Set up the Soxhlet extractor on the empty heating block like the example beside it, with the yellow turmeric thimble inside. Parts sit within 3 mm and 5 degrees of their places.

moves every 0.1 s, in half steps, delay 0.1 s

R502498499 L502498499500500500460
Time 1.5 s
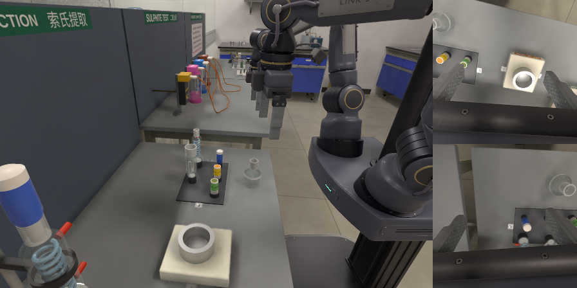C529 R539576472500600500502500400110e608488492 L530556375500600500502500400110e601488342

R504498507 L503506509501500502460
R507500521 L506516523499500504460
R515500544 L511532545500500506500
R520498565 L514546567499500511500
R525498580 L516558579501500515460
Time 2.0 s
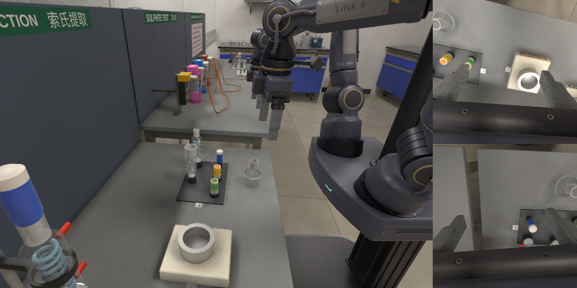C529 R540576478500600500502500400110e611488493 L531561381497600500502500400091e600488343

R526500590 L516564585501500515500
R526500588 L516564583501500515500
R524498585 L516568585501500515500
R522498571 L516570585501500515500
R516498547 L515568582501500515500
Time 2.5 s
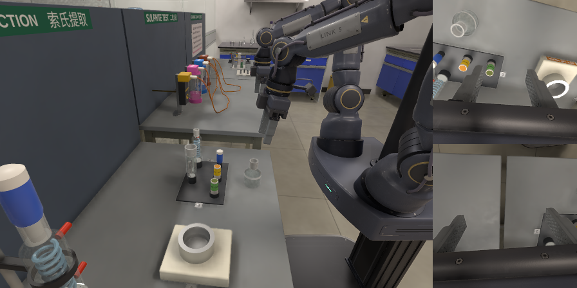C529 R547577500500600499502499400110e619488494 L535579404484599499502500400058e595488351

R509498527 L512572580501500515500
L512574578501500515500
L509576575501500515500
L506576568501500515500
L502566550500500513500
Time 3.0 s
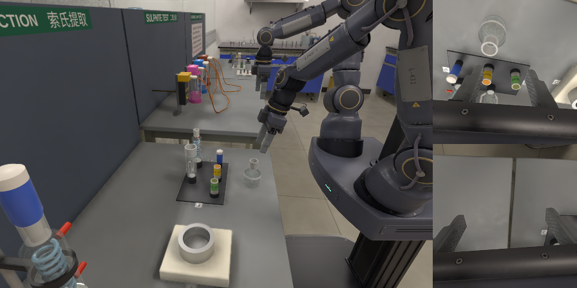C529 R548576505500600500502500400110e620488493 L538598425471596499502500400058e585491371

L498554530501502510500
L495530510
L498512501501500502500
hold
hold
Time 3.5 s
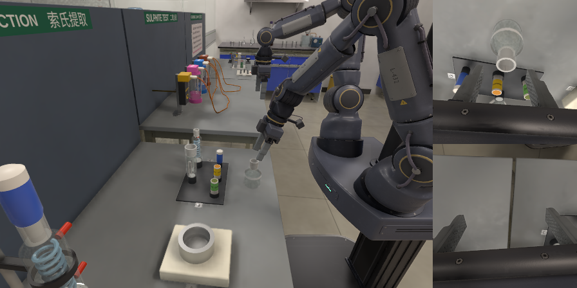C529 R548576505500600500502500400110e620488493 L537608431466594499502500400058e583495385

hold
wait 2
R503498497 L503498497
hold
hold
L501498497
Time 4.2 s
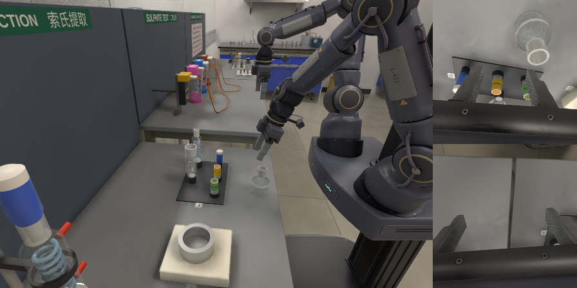C529 R548576505500600500502500400110e620488493 L537608430466594499502500400058e583495385

hold
L503498495
L508496487
L514494474
L522496459
L523506450
L514522455
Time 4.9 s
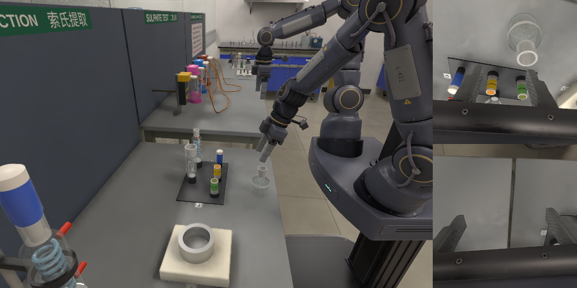C529 R548576505500600500502500400110e620488493 L539608425466594499502500400058e585493382

L502536468
R502498499 L494544481
L489542493
L489534499
L492524501
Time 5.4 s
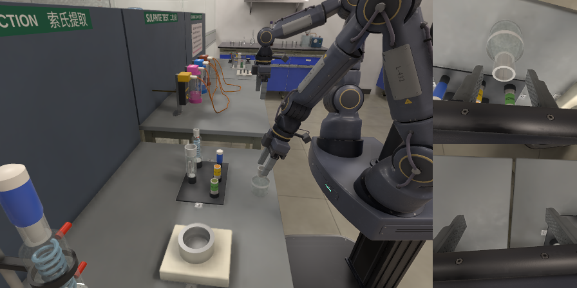C529 R548576505500600500502500400110e620488493 L540617418466594499502500400058e583495385

L497510499
hold
hold
L501500497500500500470
hold
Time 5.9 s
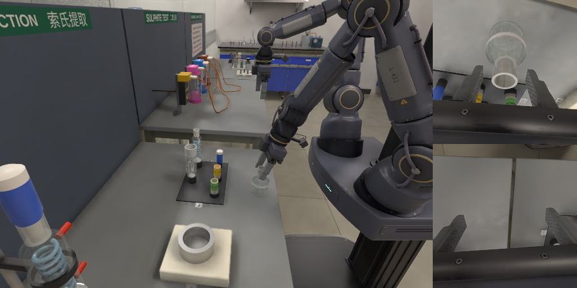C529 R548576505500600500502500400110e620488493 L538620418466594499502500400058e582496389

hold
hold
hold
hold
L502498499501500502497
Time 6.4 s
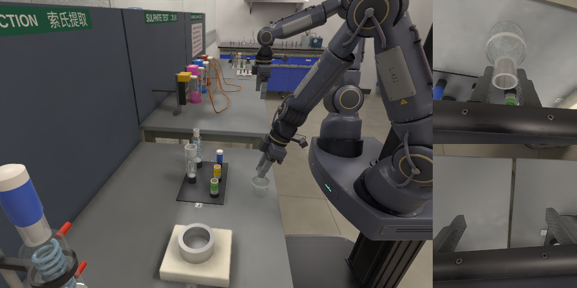C529 R548576505500600500502500400110e620488493 L538620418466594499502500400030e582496389

hold
L502498499500500500500
L501498497
hold
L501494497
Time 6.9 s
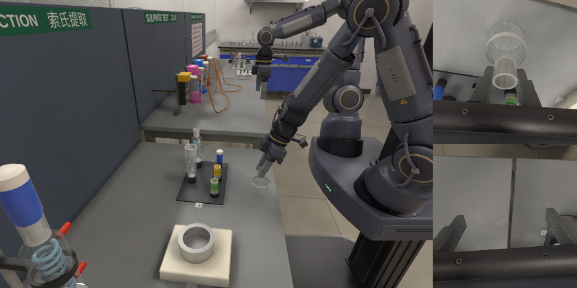C529 R548576505500600500502500400110e620488493 L538620418466594499502500400030e582496389

L501480497
L497466491
L482452470
L464444449
L452446434
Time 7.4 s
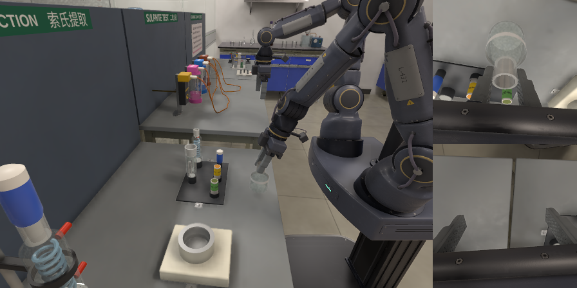C529 R548576505500600500502500400110e620488493 L535612415466594499502500400030e583494381

L445452424
L443460420
L443464418
L441466419
L443470420
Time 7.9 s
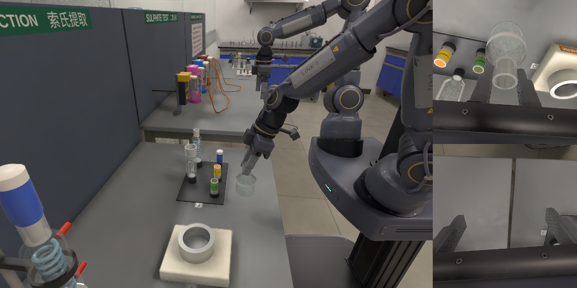C529 R548576505500600500502500400110e620488493 L520601395466594499502500400030e583492360

L441472419
L440474417
L440478417
L440480417
L440484417
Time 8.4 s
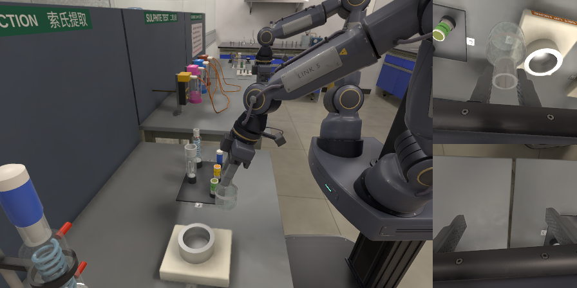C529 R548576505500600500502500400110e620488493 L504595373466594499502500400030e582494347

L440488417
L441496421
L448506429
L464516449
L482518470
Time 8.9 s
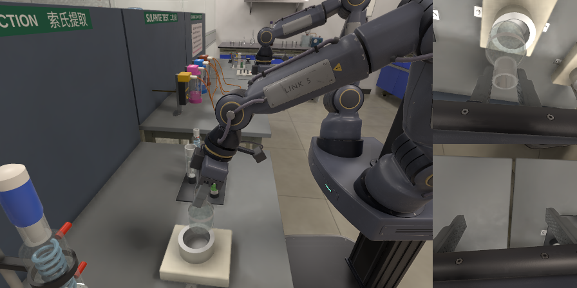C529 R548576505500600500502500400110e620488493 L489594353466594499502500400030e576500339

L494512487
hold
hold
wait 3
L503498503
hold
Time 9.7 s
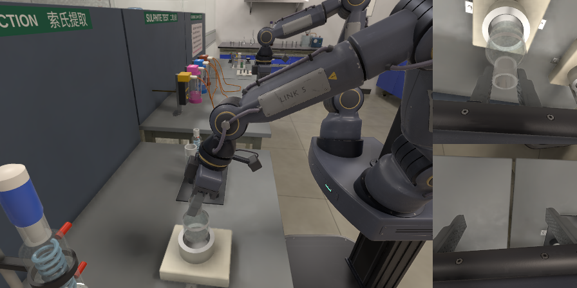C529 R548576505500600500502500400110e620488493 L487597351466594499502500400030e574502338

hold
L502500499
L500510500
L500520500e489510493
L500522500
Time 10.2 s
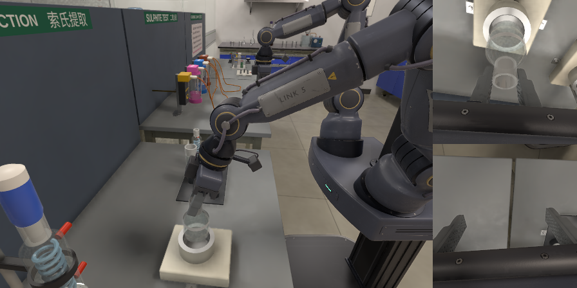C529 R548576505500600500502500400110e620488493 L487598351466594499502500400030e573502338

L501520497
L502522499
L502526499
L502528499
L502528499
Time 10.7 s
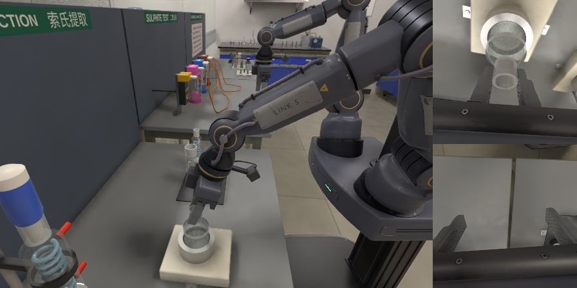C529 R548576505500600500502500400110e620488493 L487604351466594499502500400030e570505338

L503524501
L503516501
L502508499
hold
hold
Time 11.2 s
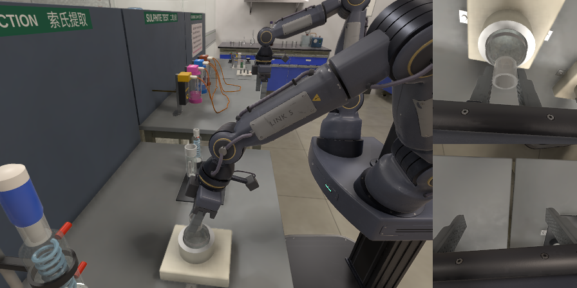C529 R548576505500600500502500400110e620488493 L487610351466594499502500400030e568507338

hold
L502500499500500500539
hold
hold
hold
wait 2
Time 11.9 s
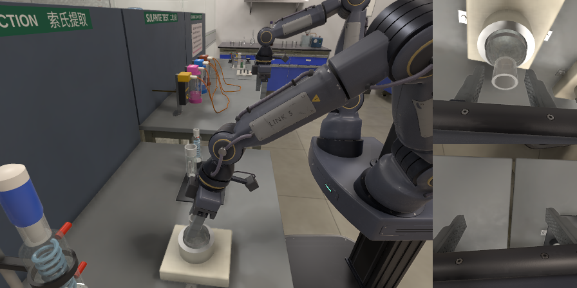C529 R548576505500600500502500400110e620488493 L487610351466594499502500400062e567507338

hold
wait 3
L509480501
L515460506
L522436526499500504500
L522428552500500506500
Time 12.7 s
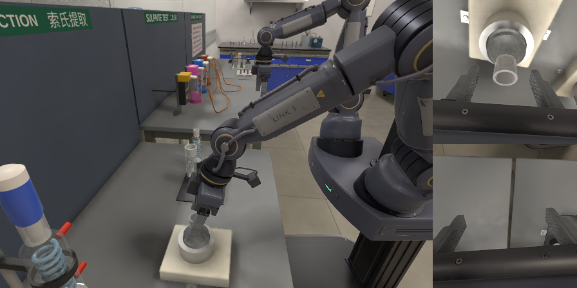C529 R548576505500600500502500400110e620488493 L488606351466594499502500400069e570505338

L518434578500500506500
L510448598500500506500
L502464607500500506500
L499474610500500506500
L498482613500500506500
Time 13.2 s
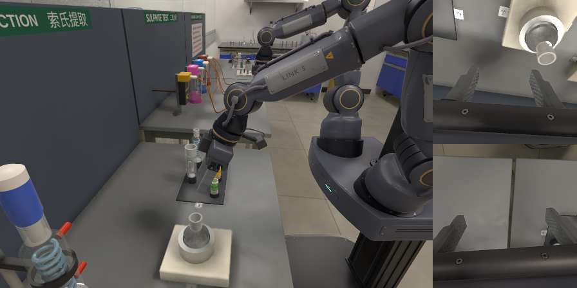C529 R548576505500600500502500400110e620488493 L492592372460592499502500400069e577497348

L496484613500500506500
L494492612500500506500
L490496613500500506500
L488502614500502506500e472520568
L487506610500502506500
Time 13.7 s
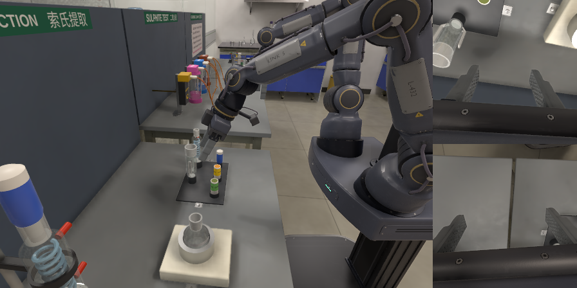C529 R548576505500600500502500400110e620488493 L490589402455590499502500400069e573498365

L482514608501500508500
L478520596
L478526567502500506500
L483526537
L490516514
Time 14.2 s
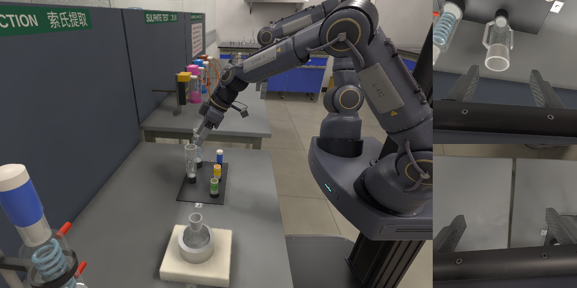C529 R548576505500600500502500400110e620488493 L485593428451587499502500400069e566506383

hold
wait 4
L503498497
hold
L501498497
hold
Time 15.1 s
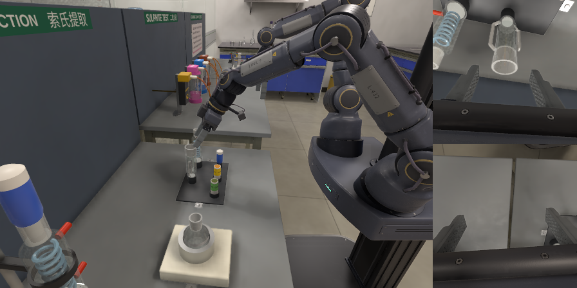C529 R548576505500600500502500400110e620488493 L483595430450587499502500400069e565507385

hold
L495512497
L487526498
L478538497
L476542498
L480538496
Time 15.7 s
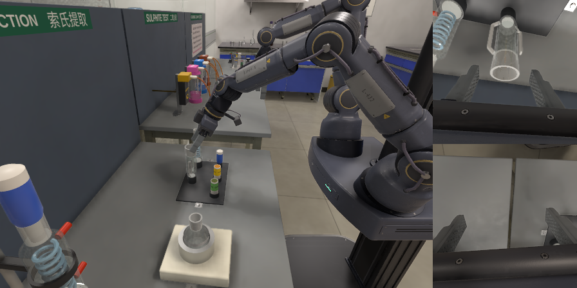C529 R548576505500600500502500400110e620488493 L480602430450587499502500400069e562511387

L485526499
L493512498
hold
L501498497
hold
L501498497500500500468
hold
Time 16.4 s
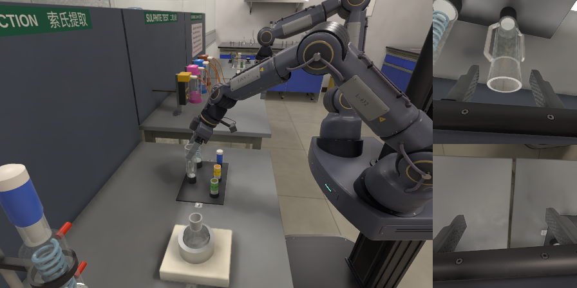C529 R548576505500600500502500400110e620488493 L477607430450587499502500400069e559515389

hold
hold
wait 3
L502498499500500500493
L502498499500500500504
hold
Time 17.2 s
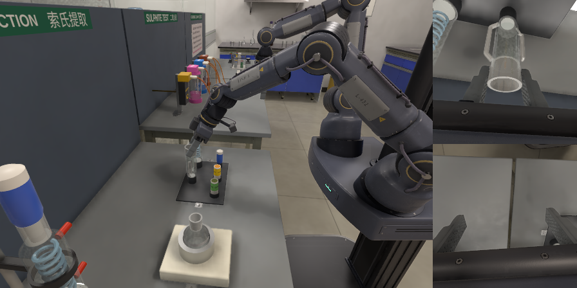C529 R548576505500600500502500400110e620488493 L477607430450587499502500400042e558515389

hold
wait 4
L501482497
L503462495
L502440489501500502500
L506430479
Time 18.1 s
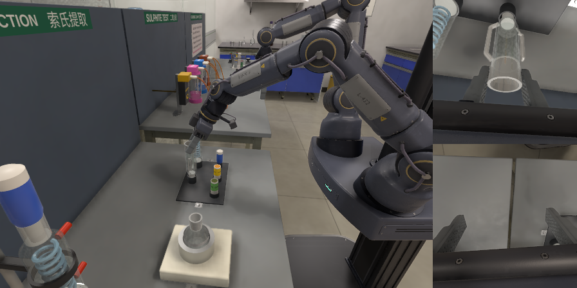C529 R548576505500600500502500400110e620488493 L477602430450587499502500400042e559514387

L509426453
L512428424
L515438406
L516444404
L515448400e533470423
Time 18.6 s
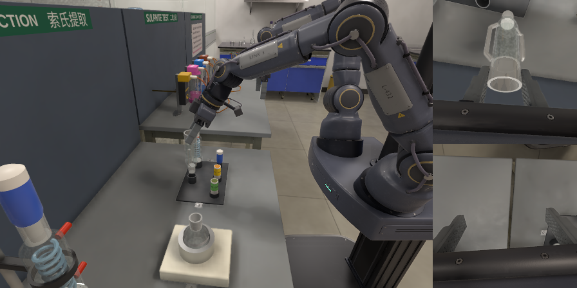C529 R548576505500600500502500400110e620488493 L479585413450587499502500400042e566503374

L514452398e533474423
L515454396
L518456397
L519462399
L515464396
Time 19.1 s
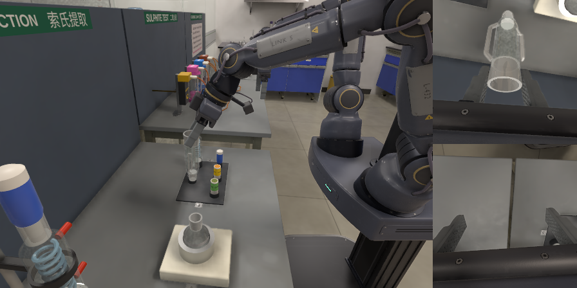C529 R548576505500600500502500400110e620488493 L483573387450587499502500400042e577496355

L515466394
L516470391
L517480395
L517488401
L514504428
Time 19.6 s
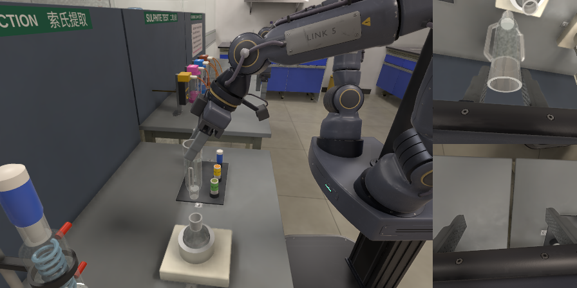C529 R548576505500600500502500400110e620488493 L486566359450587499502500400042e587493342

L508516455
L504514480
hold
hold
hold
hold
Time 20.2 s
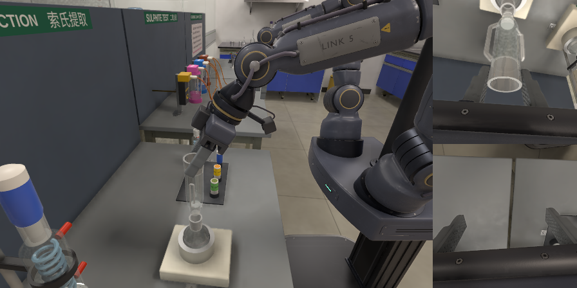C529 R548576505500600500502500400110e620488493 L487569351450587499502500400042e590493338

hold
L501498502
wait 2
L503496501
hold
L503498501
L502508499
L503518501
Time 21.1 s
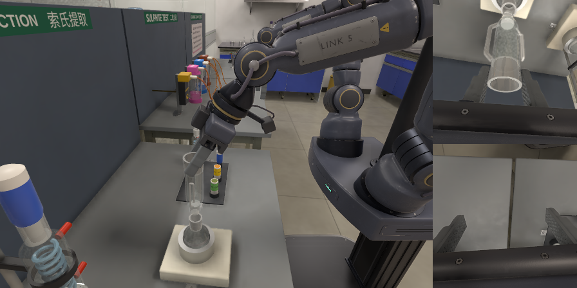C529 R548576505500600500502500400110e620488493 L487569351450587499502500400042e590493338

L504522501
L504520501
L502522499
L502528499497500499500
L502534499
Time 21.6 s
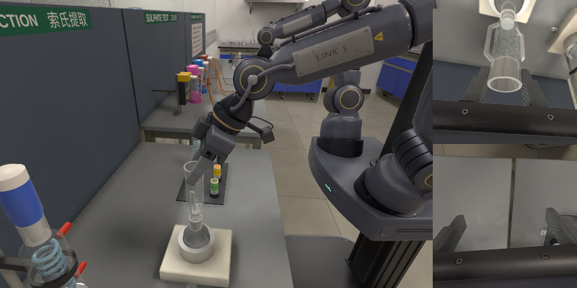C529 R548576505500600500502500400110e620488493 L487575351450587499502500400042e588494338

L502534499500500500500
L502528499
L502522499
L504522499
hold
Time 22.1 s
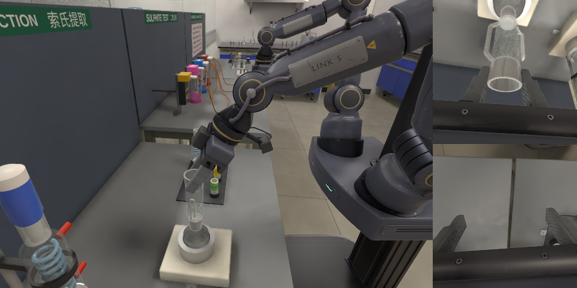C529 R548576505500600500502500400110e620488493 L487579351449586499502500400042e586494339

hold
L504512499499500496519
L506502500
L506500498
L502494499
hold
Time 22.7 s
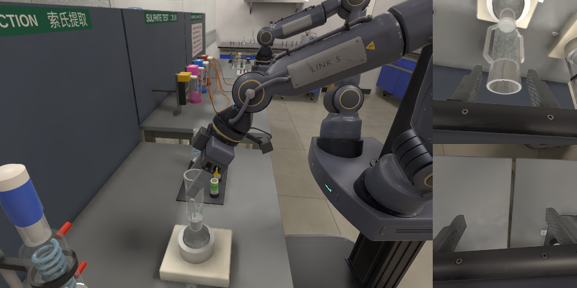C529 R548576505500600500502500400110e620488493 L487580351450587498502499400061e586495339

hold
hold
hold
L511482501500500500492
L523466505
L540456531
